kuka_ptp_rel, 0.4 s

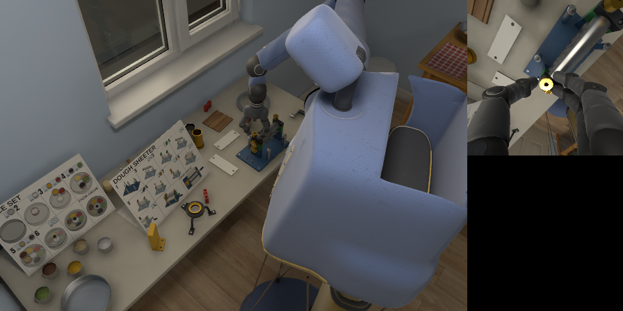R joints 75 86 -113 123 -57 -22 -70, 407 -541 158, 1 0 -100, -98 -21 -1, 26, tips 0 -25 177, 15 24 178, -15 24 178. Torso joints 912. Base. Camera 46 692 1523, 23 -60 -77, -93 -35 0

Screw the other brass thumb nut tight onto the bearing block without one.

PTP_REL {A1 5.13, A2 -0.01, A3 -5.35, A4 0.38, A5 0.35, A6 0.13, A7 -41.10}
GRIP(25.5)
SET_torso({t1 -1.3})
